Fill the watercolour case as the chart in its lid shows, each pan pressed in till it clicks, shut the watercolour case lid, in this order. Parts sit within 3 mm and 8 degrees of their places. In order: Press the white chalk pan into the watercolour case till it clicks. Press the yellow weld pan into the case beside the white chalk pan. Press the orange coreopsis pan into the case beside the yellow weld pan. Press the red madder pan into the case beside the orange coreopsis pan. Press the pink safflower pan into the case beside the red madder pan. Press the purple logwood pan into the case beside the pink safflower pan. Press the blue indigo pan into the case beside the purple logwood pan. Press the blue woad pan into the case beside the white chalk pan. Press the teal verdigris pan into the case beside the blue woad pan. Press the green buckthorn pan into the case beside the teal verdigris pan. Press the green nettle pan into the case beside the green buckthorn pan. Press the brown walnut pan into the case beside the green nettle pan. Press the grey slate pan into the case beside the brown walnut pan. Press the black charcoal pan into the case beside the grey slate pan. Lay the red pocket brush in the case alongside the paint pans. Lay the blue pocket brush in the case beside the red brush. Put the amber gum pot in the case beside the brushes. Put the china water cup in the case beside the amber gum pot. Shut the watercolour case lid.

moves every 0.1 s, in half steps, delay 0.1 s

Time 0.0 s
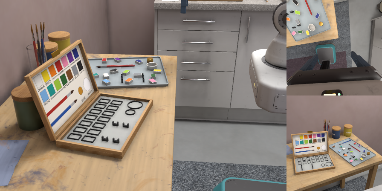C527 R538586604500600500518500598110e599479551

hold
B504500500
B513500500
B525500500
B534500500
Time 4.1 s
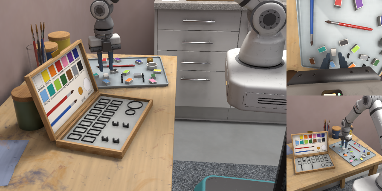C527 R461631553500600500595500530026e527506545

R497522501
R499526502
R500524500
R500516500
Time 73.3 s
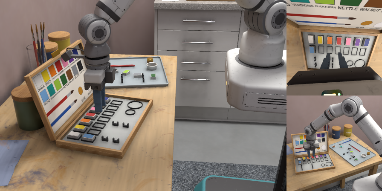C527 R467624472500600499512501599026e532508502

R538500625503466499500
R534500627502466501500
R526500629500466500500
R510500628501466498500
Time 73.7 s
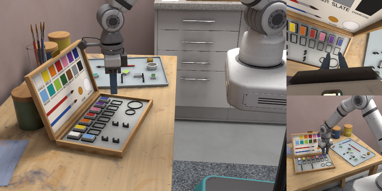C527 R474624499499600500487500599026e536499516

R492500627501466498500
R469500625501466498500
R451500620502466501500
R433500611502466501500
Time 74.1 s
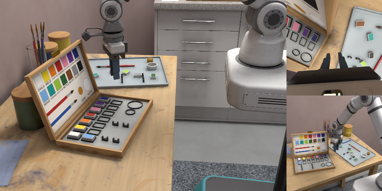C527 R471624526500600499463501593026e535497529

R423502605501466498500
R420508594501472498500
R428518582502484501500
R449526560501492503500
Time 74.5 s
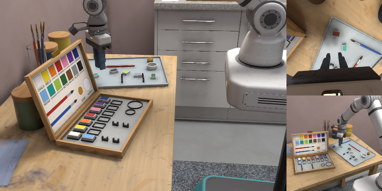C527 R455625548501600500443501582026e527505541

R474534531
R489528510
R497514501
hold
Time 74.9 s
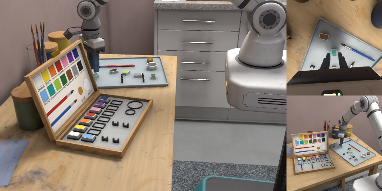C527 R450631554500600500441500581026e521513545

hold
hold
hold
R498510499
R497522498
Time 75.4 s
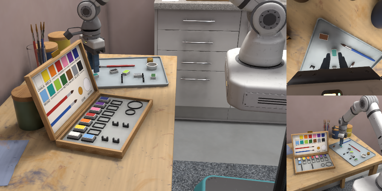C527 R450631554500600500442500581026e521513545

R498528499
R500524500
R502514501
R500504500
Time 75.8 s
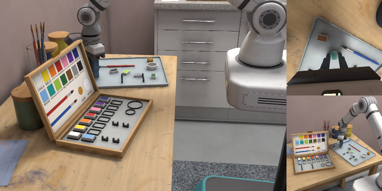C527 R449637554500600500442500581026e518516546

hold
hold
R500500500500500500474
hold
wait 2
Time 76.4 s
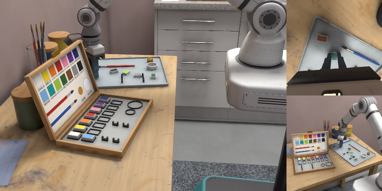C527 R449637554500600500442500581018e518516546

hold
hold
R501488498
R501472498
R513454487
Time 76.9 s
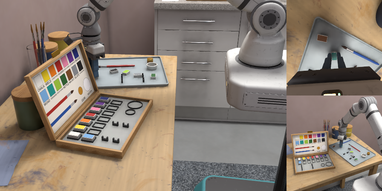C527 R449635554500600500442500581018e519516546

R531440465
R555446438
R574468414501502498500
R582488398501514498500
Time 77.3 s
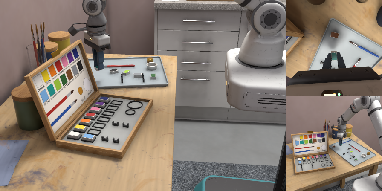C527 R458625544499600500442500581018e526506541

R576496389500534500500
R564498382498552499500
R546500373498560499500
R523502368500562500500
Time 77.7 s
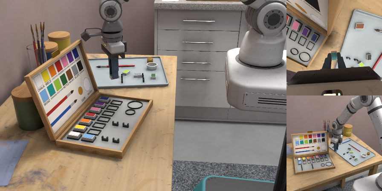C527 R473624520500600500467500594018e535498529

R504500366500564500500
R485500366498564499500
R472500367497560501500
R462502368499546502500
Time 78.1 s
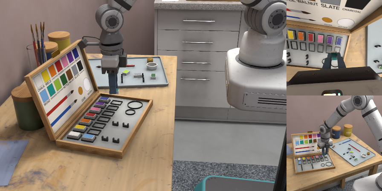C527 R473624492500600501512499599018e536500515

R459502369500526500500
R462506375
R465512389
R474520418
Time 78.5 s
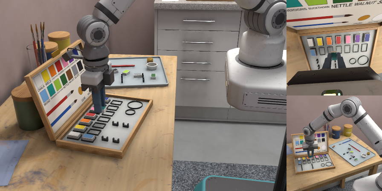C527 R465625464501600501529499596018e531509501

R485530453
R494528480
R499514494
R500502500499500502500
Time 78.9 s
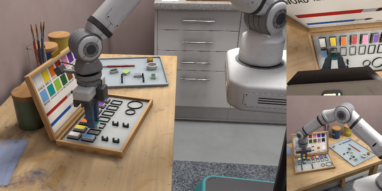C527 R462630455501600501528499596018e528518494

hold
hold
R499512502500502500500
R499522502
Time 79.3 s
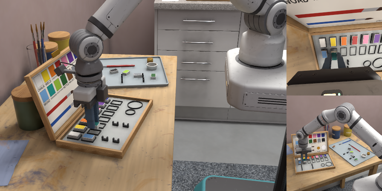C527 R462630455500600500529500596018e528518494

R499522502
R500516500
R500518500
R500524500
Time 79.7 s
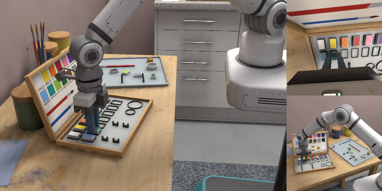C527 R462635455500600500529500596018e526520493

R500532500
R500540500
R499540502
R499538502
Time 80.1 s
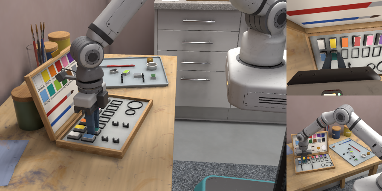C527 R462635455499600499529501596018e526521493

R499522502
R499506502
R499502502
hold
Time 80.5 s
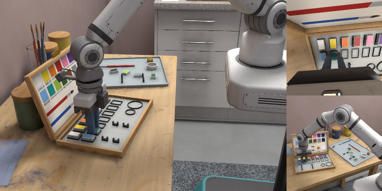C527 R462635455500600500529500596018e526520493

hold
R499502502501500498510
R499502502501500498508
hold
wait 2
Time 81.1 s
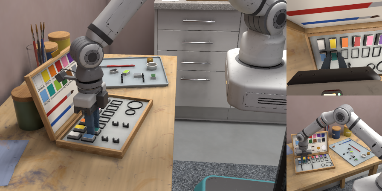C527 R462635455500600500529500596022e526521493

hold
R502490501
R500474500
R504458517
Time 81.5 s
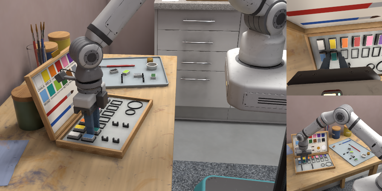C527 R462635455500600500529500596026e526520493

R509450546
R514456579
R519474609
R522490624
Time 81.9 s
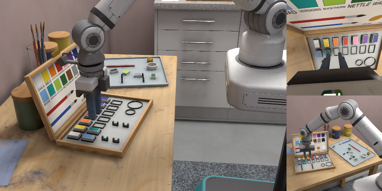C527 R464625464500600500529500596026e530512499

R521498629
R522498627500490500500
R522500624500470500500
R522500620501452498500
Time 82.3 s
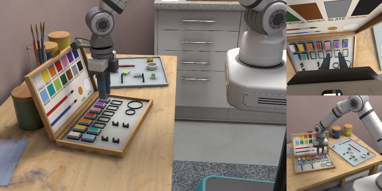C527 R468624491500600500527500596026e533503513

R519500613501438498500
R518500610500430500500
R518498608502428501500
R519498609502428501500
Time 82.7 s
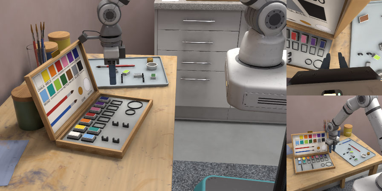C527 R472624516500600499485501599026e535498526

R518500608500428500500
R518500608501428498500
R518502608503428499500
R519508602502436501500
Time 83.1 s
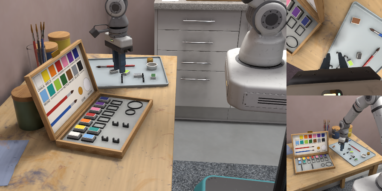C527 R476624540500600499437500578026e537496538

R518516596500450500500
R511526573501470498500
R506534539501486498500
R502530513
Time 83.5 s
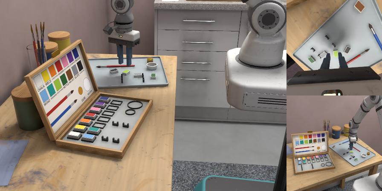C527 R479628559500600499413500550026e537497548

R501514503502500501500
hold
hold
hold
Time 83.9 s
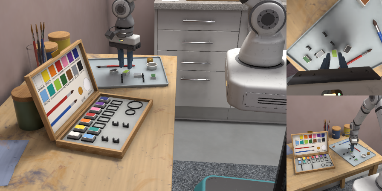C527 R479632561500600500412500548026e535499549

R500512500
R502522501
R499526502
R500522500
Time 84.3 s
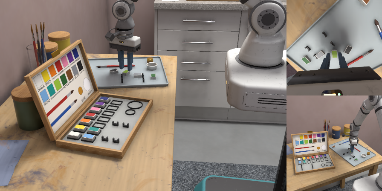C527 R479634561500600500413500548026e533500550

R500512500
hold
hold
R500500500500500500474
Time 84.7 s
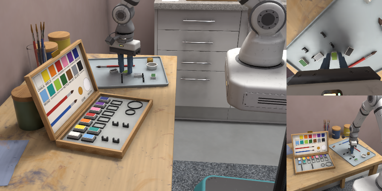C527 R479637561500600500413500548026e532502550

hold
hold
hold
hold
hold
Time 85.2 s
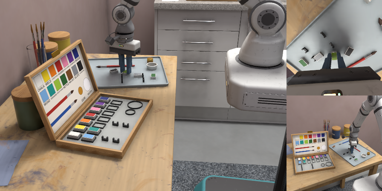C527 R479637561500600500413500548018e531502550

R502496501
R502482501
R500466496500502500500
R496450476500512500500
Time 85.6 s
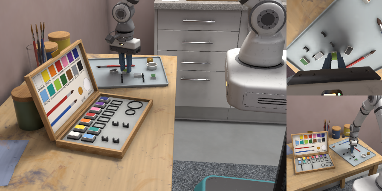C527 R479634561500600500413500549018e532501550

R493444451500526500500
R489456427500544500500
R487476412500560500500
R484492405500568500500
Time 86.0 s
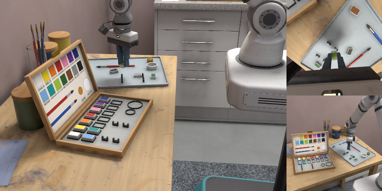C527 R478625550500600501427500568018e538496544

R483498402500570500500
R485500403499570502500
R486500404499570502500
R485500403497570501500
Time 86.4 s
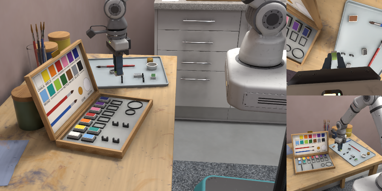C527 R474624529500600501470499595018e537496533

R484500401498570499500
R485500396500566500500
R485500392500558500500
R482500385499536502500
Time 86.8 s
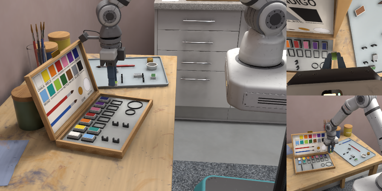C527 R471624507500600501519499598018e535499523

R479500379499514502500
R479502374
R482502378
R483508391
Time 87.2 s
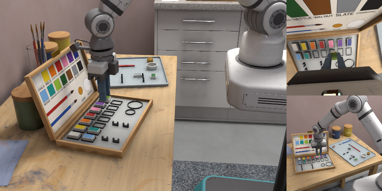C527 R467624481500600501529499596018e532504509

R485516411
R491526443
R495530474
R500520493
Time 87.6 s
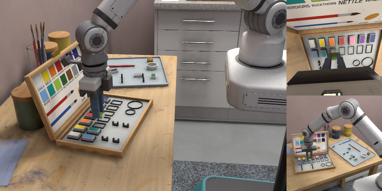C527 R465628464500600501529499596018e530512499

hold
hold
hold
R498510499
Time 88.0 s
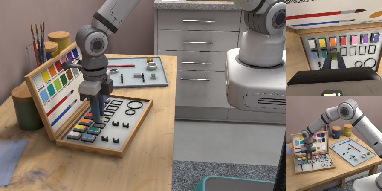C527 R465630464500600500529500596018e529513498

R498520499
R500522500
R502516501
R500518500
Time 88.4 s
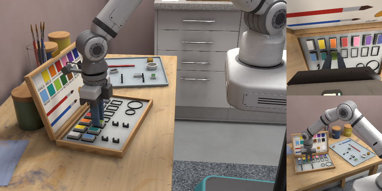C527 R465634464500600500529500596018e527515497

R500522500
R500532500
R500540500
R500542500
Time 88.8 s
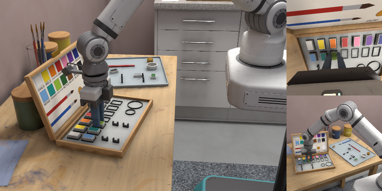C527 R465635464499600500529500596018e527516497

R500536500
R500522500
R500506500
R500502500
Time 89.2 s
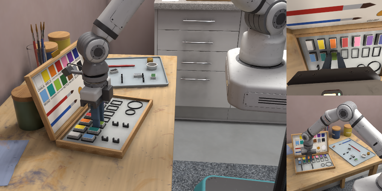C527 R465635464499600500529500596018e527516497

hold
hold
R500502500501502498510
R500502500501502498508
hold
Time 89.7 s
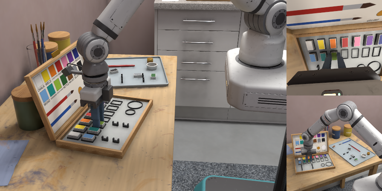C527 R465635464499600500529500596018e527516497

hold
R502490501
R500476500
R506460513500502500500
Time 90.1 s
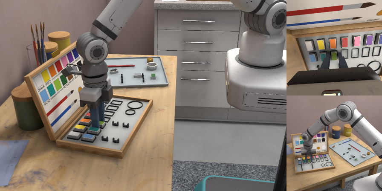C527 R465634464500600500530500595026e527516497

R517450537500506500500
R533456568500520500500
R545474594500536500500
R551488607500548500500
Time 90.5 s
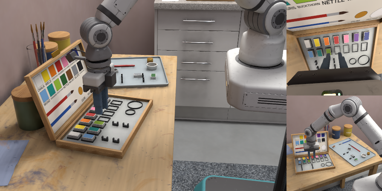C527 R467626469500600500533500594026e532507503

R552496613500554500500
R554498614500556500500
R554500614501556498500
R555500612501556498500
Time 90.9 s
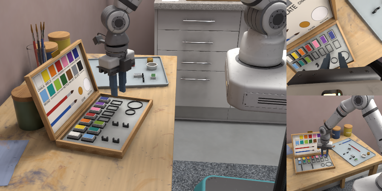C527 R479624495500600500568501573026e539497515

R555500612500556500500
R555500612500556500500
R554500614501556498500
R552500613503554499500
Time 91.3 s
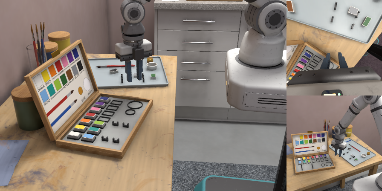C527 R490624519500600499592501539026e545490528

R553500611503552499500
R550508602501544498500
R541518589500530500500
R528530565502514501500
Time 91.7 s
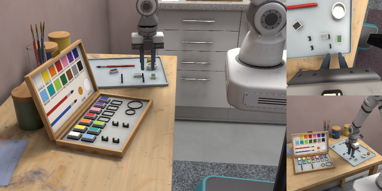C527 R502625543500600499600500502026e550487539

R517534534
R505528510501500498500
R499514502
hold
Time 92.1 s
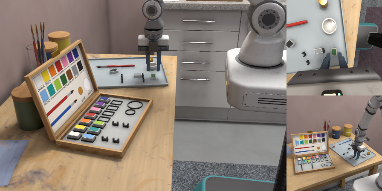C527 R506631552500600500600500495026e547489545

hold
hold
hold
R501502503
R501506503
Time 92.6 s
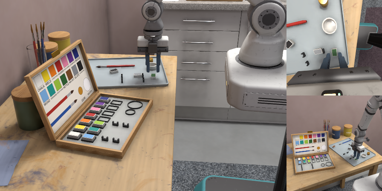C527 R506632552500600500600500495026e546490545

R501514503
R501518503
R502522501
R502520501
